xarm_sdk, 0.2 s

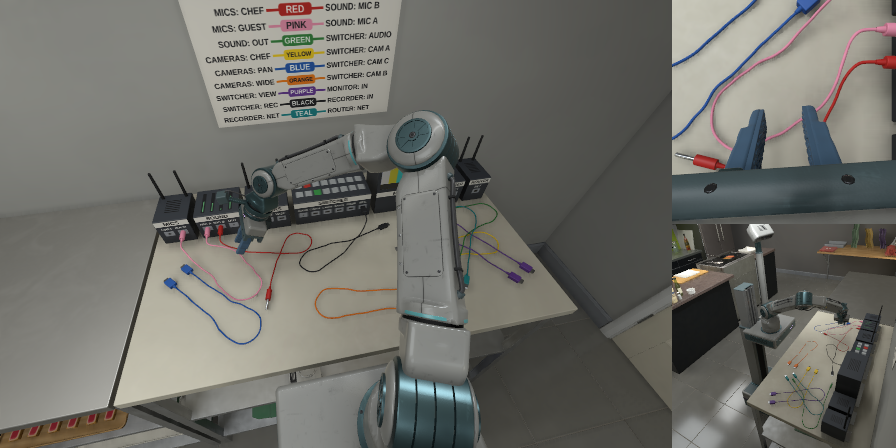R 538 290 111, -5 51 -86, 99 11 1, 31. Base. Camera 1 134 737, 66 -13 -74, -20 -98 0
arm.set_servo_cartesian([538.2, 290.4, 111.2, 179.3, -30.9, 96.9])
arm.set_gripper_position(236)
base.move(0.0, 0.0, 0.0)

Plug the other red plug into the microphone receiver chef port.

arm.set_servo_cartesian([521.1, 273.1, 109.0, 180.1, -31.8, 111.0])
